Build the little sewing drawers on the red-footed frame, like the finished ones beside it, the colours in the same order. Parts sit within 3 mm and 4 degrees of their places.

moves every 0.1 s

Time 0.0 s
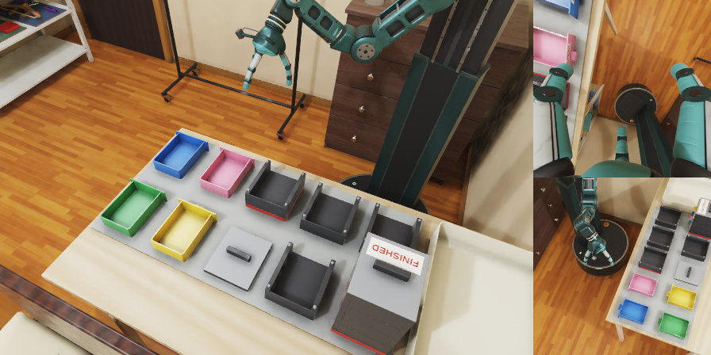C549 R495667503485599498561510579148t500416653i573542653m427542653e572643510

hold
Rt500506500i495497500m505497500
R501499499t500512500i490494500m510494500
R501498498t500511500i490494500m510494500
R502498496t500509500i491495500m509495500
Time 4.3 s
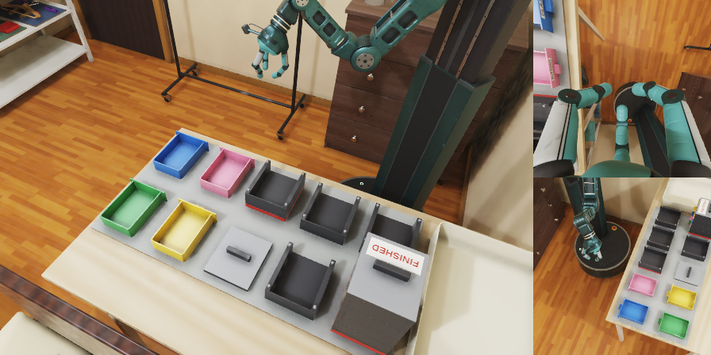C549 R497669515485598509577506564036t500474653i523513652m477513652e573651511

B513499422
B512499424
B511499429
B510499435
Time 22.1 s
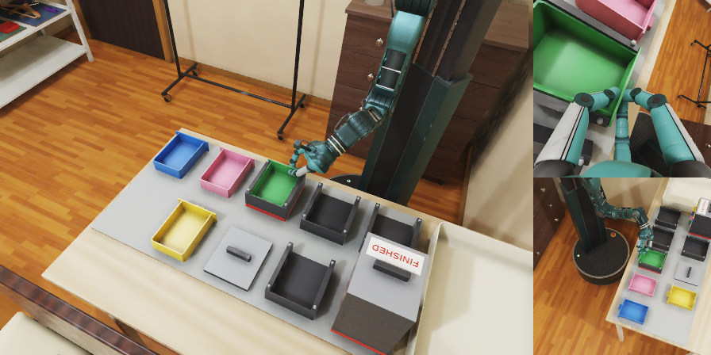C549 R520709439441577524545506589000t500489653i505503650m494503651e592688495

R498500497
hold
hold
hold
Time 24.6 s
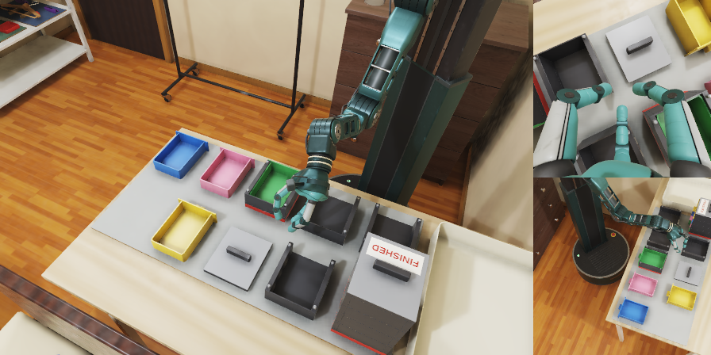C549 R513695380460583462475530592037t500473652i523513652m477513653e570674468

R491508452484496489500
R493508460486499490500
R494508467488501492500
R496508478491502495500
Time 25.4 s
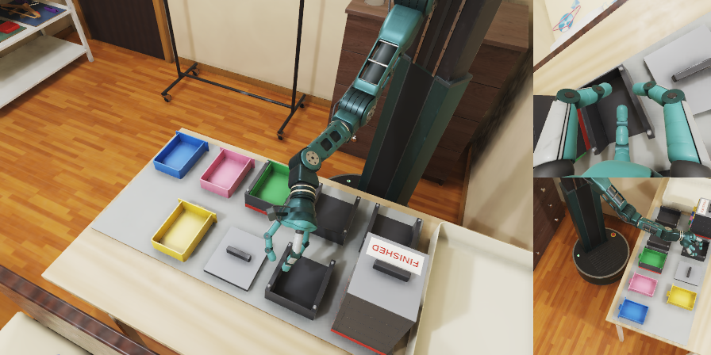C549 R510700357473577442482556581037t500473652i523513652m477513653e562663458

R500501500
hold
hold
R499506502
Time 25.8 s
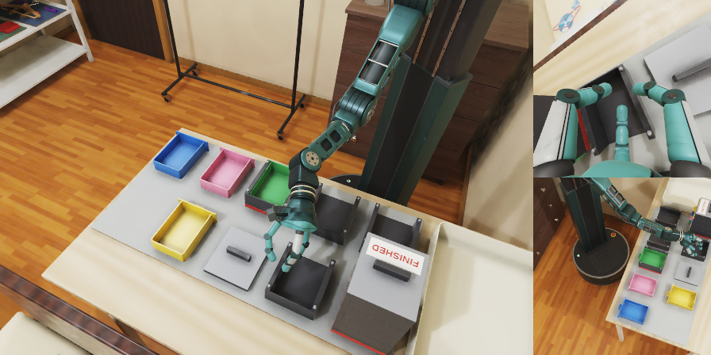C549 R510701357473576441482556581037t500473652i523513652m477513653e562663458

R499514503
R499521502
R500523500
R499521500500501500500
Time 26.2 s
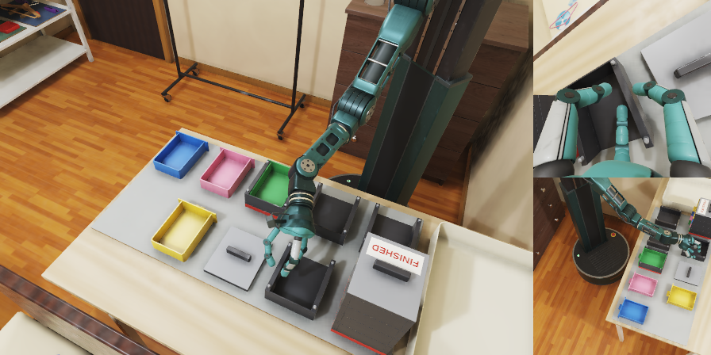C549 R510709358473577441482556581037t500473652i523513652m477513653e561662458

R500518500
R500512500
R500506500
R500502500
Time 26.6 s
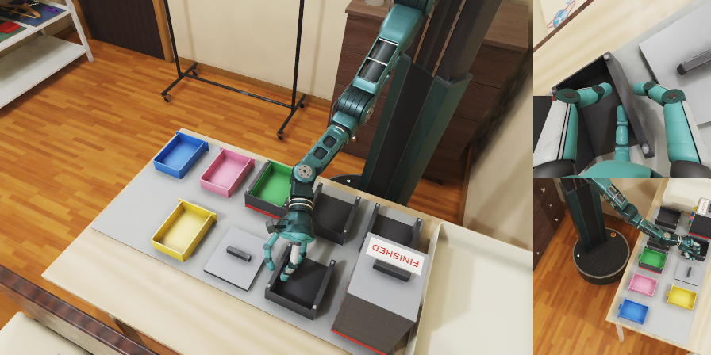C549 R510714358473577442483556581037t500473652i523513652m477513653e561660456

hold
hold
Rt500504500i496498500m505497500
hold
Rt500504500i496497500m505497500
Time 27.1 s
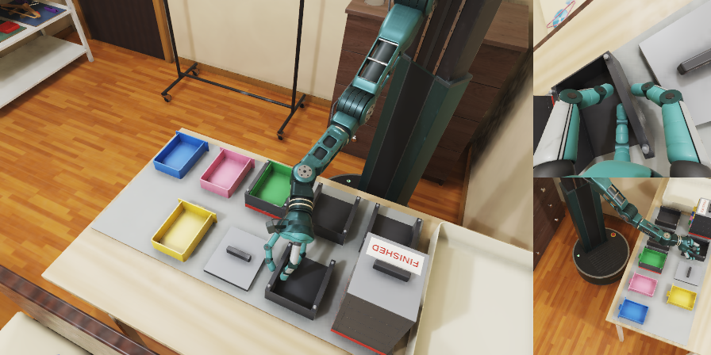C549 R510714358473577442483556581030t500477652i520512652m481511653e561660456

Rt500504500i496497500m505497500
Rt500504500i496497500m505497500
Rt500504500i495497500m505497500
Rt500504501i500500499m505497500
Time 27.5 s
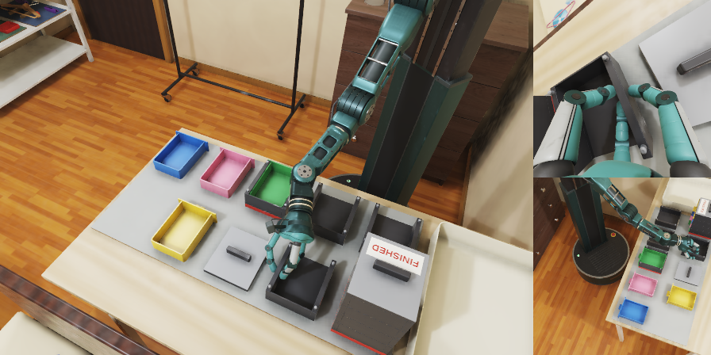C549 R510714358473577442483556581019t500481652i516509653m486508653e561660456

Rt500504501i501501500m505497500
Rt500505500m501500499
Rt500506499
Rt500506500
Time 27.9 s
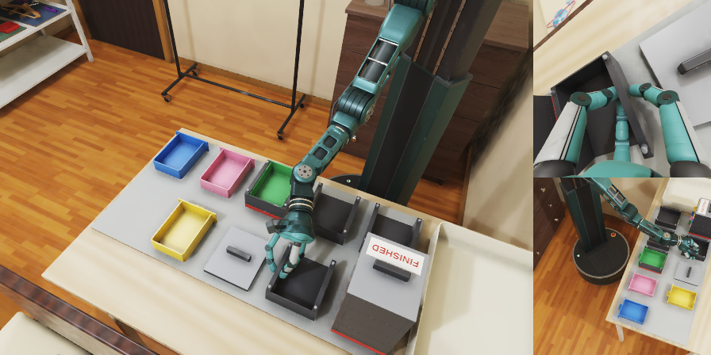C549 R510714358473577442483556581016t500487653i518510653m488507652e561660456

Rt500505500
Rt500505500
Rt500506499
Rt500507496i489494495m508495496
Rt500513492i479488489m517490490
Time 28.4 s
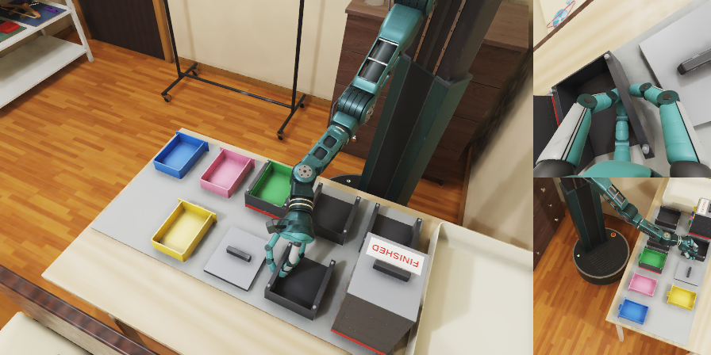C549 R510714358473577442483556581009t500493652i518510653m491505650e561660456

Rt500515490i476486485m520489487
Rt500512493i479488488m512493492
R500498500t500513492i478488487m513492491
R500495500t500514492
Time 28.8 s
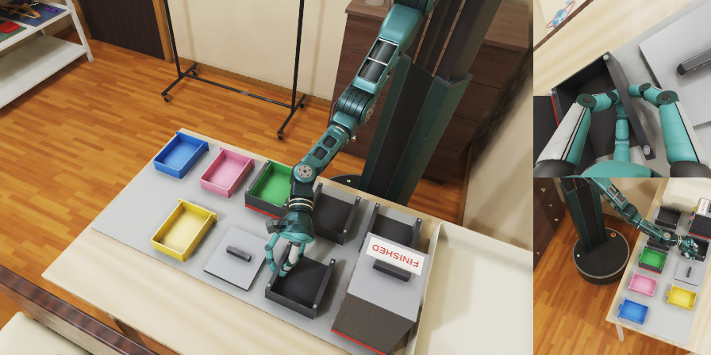C549 R510714358473577442483556581006t500494651i517510652m494504649e561660456

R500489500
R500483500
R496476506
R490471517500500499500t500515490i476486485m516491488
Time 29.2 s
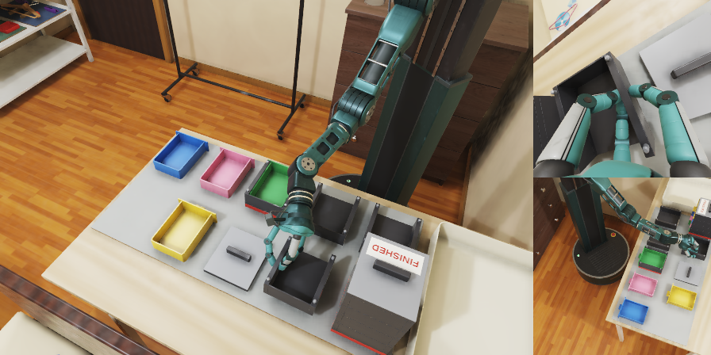C549 R509707359473577442483556581005t500494651i517510652m494504649e562663458

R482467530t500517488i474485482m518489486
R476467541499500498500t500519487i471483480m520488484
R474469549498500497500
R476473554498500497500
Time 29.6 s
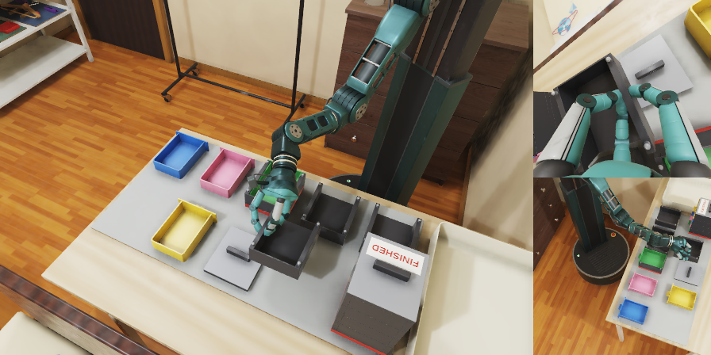C549 R500694375474576441484557581005t500495651i517510652m494503648e559668468

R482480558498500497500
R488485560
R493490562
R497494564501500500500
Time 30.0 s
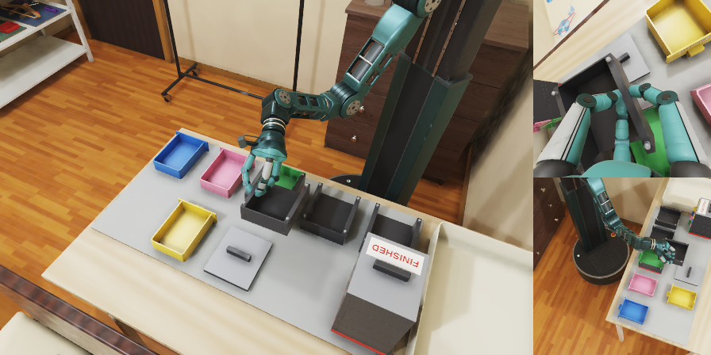C549 R493687400476576440486559580005t500495651i517510652m494503648e558674482

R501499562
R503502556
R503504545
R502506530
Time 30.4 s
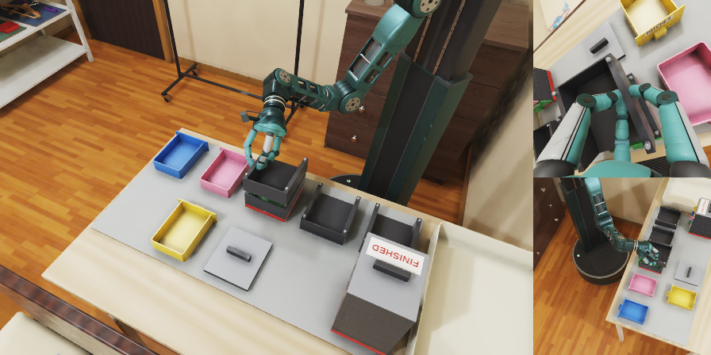C549 R494687424476577440486558580005t500495651i517510652m494503648e562679494

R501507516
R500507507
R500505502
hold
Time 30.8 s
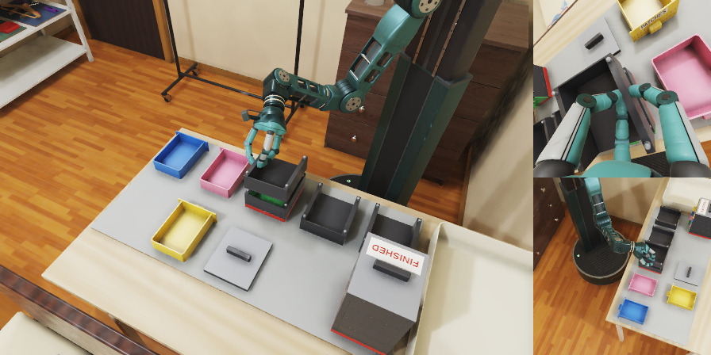C549 R494690428476577440486558580005t500495651i517510652m494503648e564681496

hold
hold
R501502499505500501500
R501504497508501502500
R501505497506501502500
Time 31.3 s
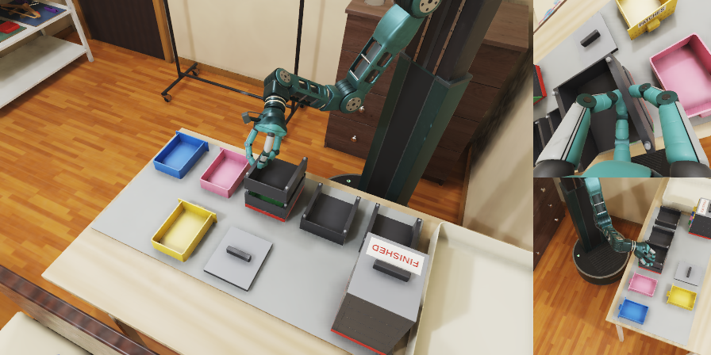C549 R494691428474580445485553584005t500495651i517510652m494503648e564680495

R501505499
R500505501
R500504501
R500504500
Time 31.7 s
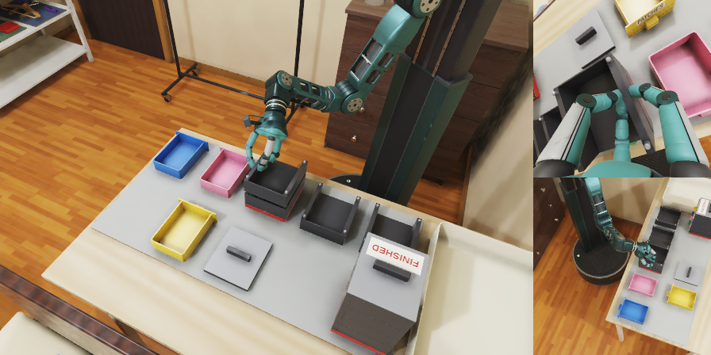C549 R494693428473580447485551585005t500495651i517510652m494503648e564681495

R500505500
R501506500
R500505500
hold
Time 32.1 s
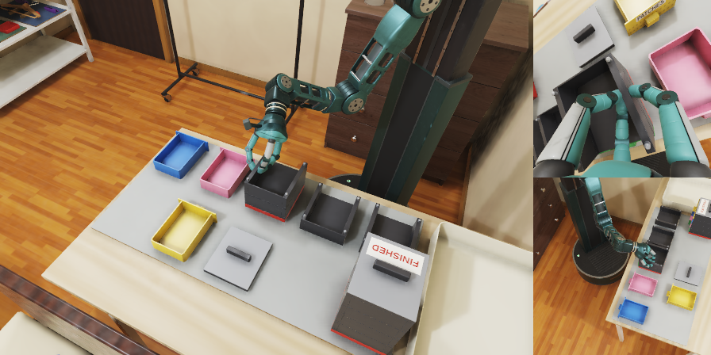C549 R494696428474580447485551585005t500495651i517510652m494503648e565681495

hold
hold
Rt500510494i484491492m511494493
Rt500501500i499500500m501500500
Rt500499500i501500500m499500500
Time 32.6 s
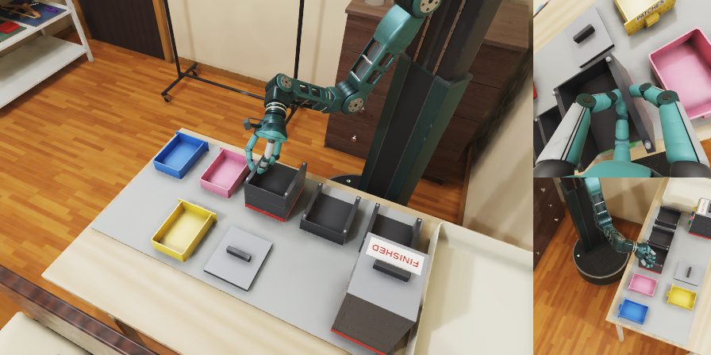C549 R494695428473580447485551585007t500493651i519511653m493504649e565681495

R500500500t500499500i501500500m499501500
R500500500t500498499i501500499m499501499
R500499500t500498499i501501499m498501499
R500494500t500486500i507504499m491505501
R500486500t500480501i510506500m487507503
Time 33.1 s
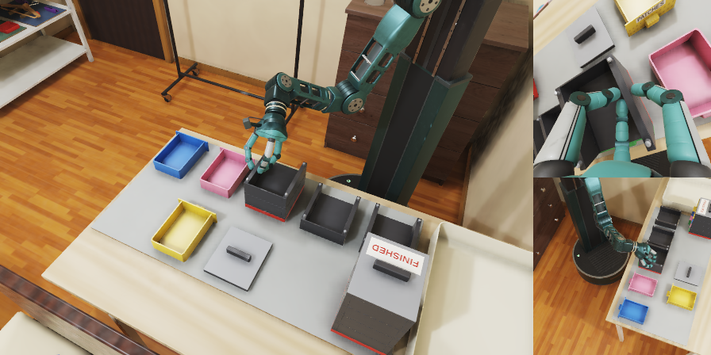C549 R494694428474580447485551585021t500484651i523513652m488507649e565681495

R499479501501501501500t500485501i507504500
R498476505503503501500t500494501i502501500m493504502
R492480514506508502500i498499500m496502501
R485488524510514503500i496498500
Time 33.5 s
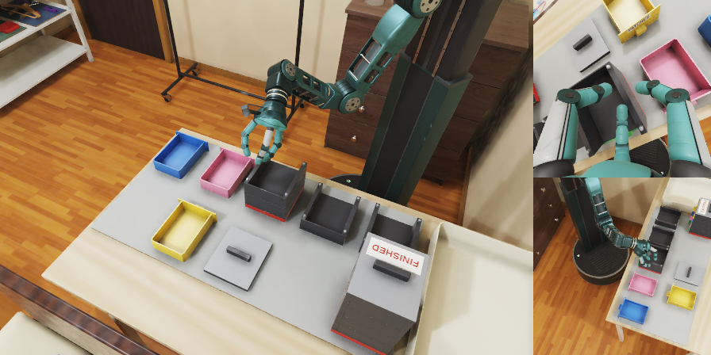C549 R492685432467583455491545589038t500474652i527515652m479512652e562679494

R479498533514519502500i496498500
R477506537518521499500i497498500
R479514535520521499500
R483521532521521500500m499500501
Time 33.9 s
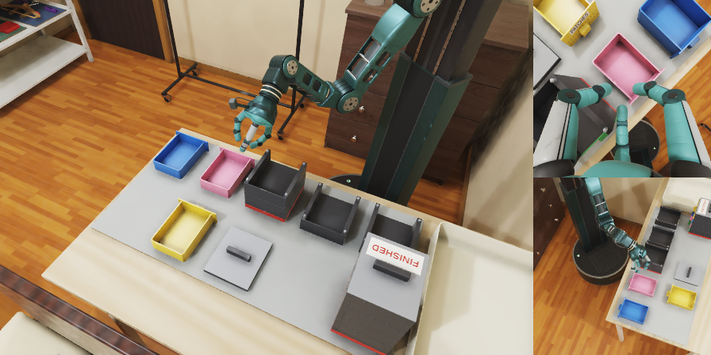C549 R482689448458590489519521596036t500474652i523513652m478513652e560678492

R488528529519519500500
R492530525516517499500
R495526518511512498500
R497519510506507498500
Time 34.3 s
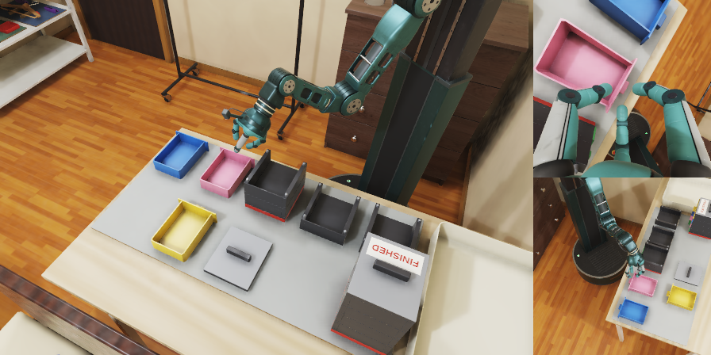C549 R479700458461591516540501592036t500474652i523513652m477513653e562678490

R498512505502504499500
R500507502
hold
hold
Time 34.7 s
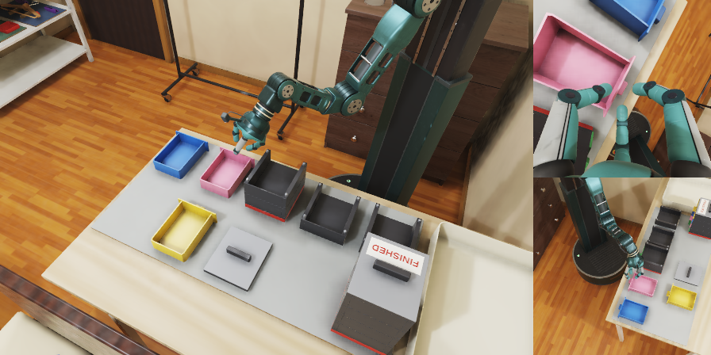C549 R478703459462591518542500591036t500474652i523513652m477513653e562679490

hold
R500505500501500499500m501499500
R501512500t500506498i492495497m509495496
R501519500t500502500i499499500m502499500
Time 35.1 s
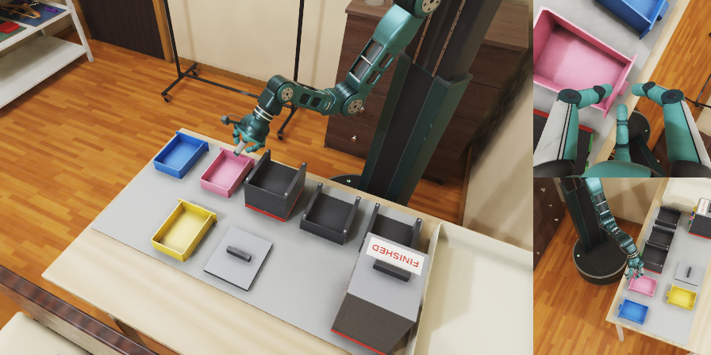C549 R479706459462591519542499591029t500477652i520511651m481511651e563679490

R501523500t500505499i495497498m506497498
R500518500t500512495i486492493m514492493
R500511500t500502500i498499500m502499500
R500504500t500496502i504502503m494503503
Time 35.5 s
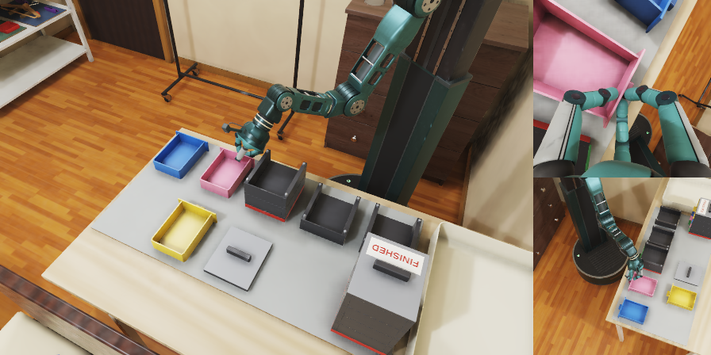C549 R479713459462591518542499591011t500485649i512507648m490506648e565680491

hold
R500500500
Ri502501501
Rt500503500i498499500m502499500
Rt500505500i496498500m505497500
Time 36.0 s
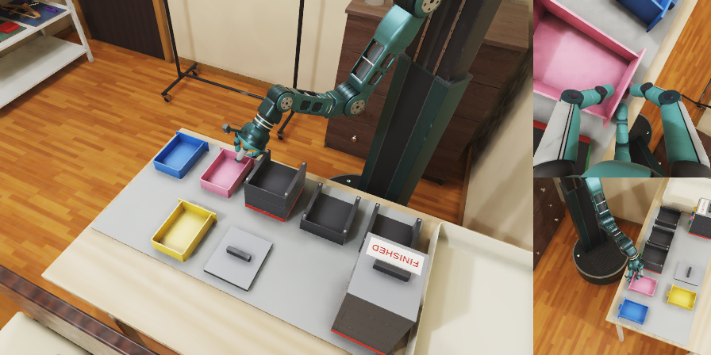C549 R479713459462591518542499591028t500478652i519511653m480511653e565680491

Rt500505500i496497500
Rt500505500i496498500m505497500
Rt500505500i496497500m505497500
Rt500505500i496497500m505497500
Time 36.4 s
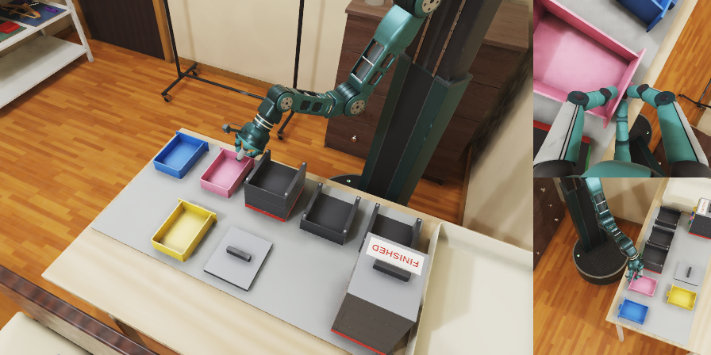C549 R479713459462591518542499591016t500484652i514508653m486508653e565680491

Rt500505500i496497500m505497500
Rt500505500i495497500m505497500
Rt500501500i495497500m501499500
Rt500502499i499499499m502499499
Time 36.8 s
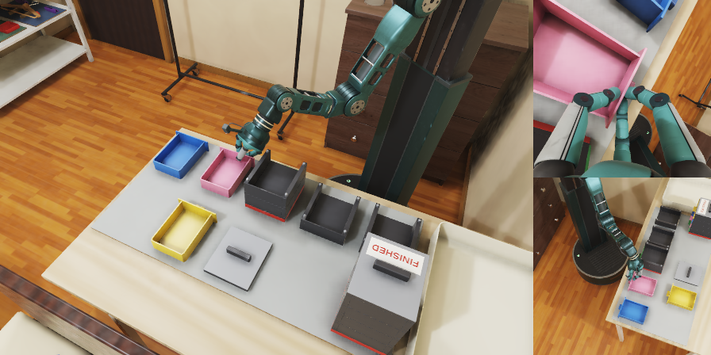C549 R479713459462591518542499591007t500488653i510506653m490506654e565680491

Rt500510494i489494493m513493492
Rt500519489i480488485m523487484
R500499500t500525485i475485480m528483477
R500493500i478487483m526484479
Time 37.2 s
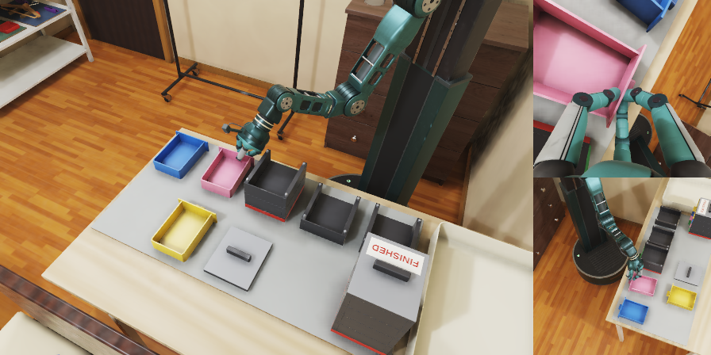C549 R479713459462591518542499591000t500489652i505503650m493504652e565680491

R500486500t500524485i480488484
R501474500i480488484m524485479
R502462499m524485480
R506452497500499501500i481488484m524484480
